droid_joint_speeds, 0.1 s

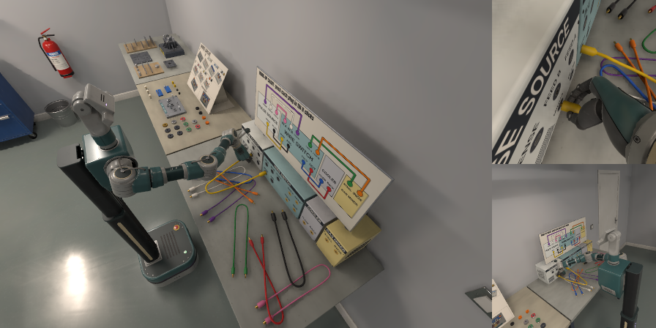R joints 77 6 -94 54 -126 78 -21, 717 -2 900, 47 33 -82, 0 -93 -37, 17, tips 13 31 123, 24 62 125, 7 63 125, -10 42 57, -22 41 52. Torso joints 742. Base. Camera 223 -870 1979, 31 57 -76, 88 -48 1

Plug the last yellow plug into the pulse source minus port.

[0.00, -0.08, 0.01, -0.21, 0.03, -0.07, -0.12, 0.98, 0.000, 0.000, 0.000, 0.000, 0.000, 0.000, 0.000, 0.000, 0.000, 0.000, 0.000, 0.000, -0.004, 0.009, -0.009, 0.000, 0.000, 0.000, 0.00]
